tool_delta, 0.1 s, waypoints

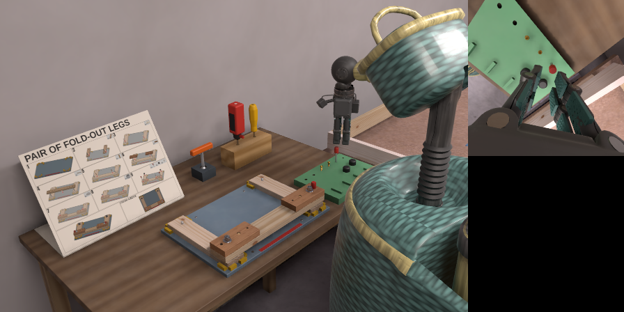R 320 739 1532, -1 100 -1, 27 1 96, 25. Camera 862, -2 46 89, 100 5 0

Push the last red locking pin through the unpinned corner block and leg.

R499507509499500501500
